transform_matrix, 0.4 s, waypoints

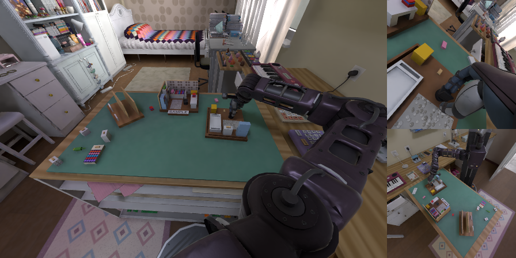R 380 -507 67, -4 4 -100, 70 -71 -6, 25, tips 12 22 104, 20 59 107, 6 60 106, -8 34 55, -18 33 50. Base. Head -38 46. Camera 110 -57 461, 55 -42 -72, -62 -79 -1
matrix: 0.713 0.700 -0.039 0.380 0.701 -0.712 0.043 -0.507 0.002 -0.058 -0.998 0.067; gripper: 0.025; thumb: 0.012 0.022 0.104; index: 0.020 0.059 0.107; middle: 0.006 0.060 0.106; ring: -0.008 0.034 0.055; little: -0.018 0.033 0.050
base: 0.000 0.000 0.000
head: -0.665 0.804

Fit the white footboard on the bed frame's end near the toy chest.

matrix: 0.713 0.700 -0.041 0.380 0.701 -0.712 0.044 -0.506 0.001 -0.060 -0.998 0.078; gripper: 0.023; thumb: 0.013 0.022 0.104; index: 0.020 0.057 0.106; middle: 0.005 0.057 0.105; ring: -0.008 0.034 0.056; little: -0.018 0.033 0.051
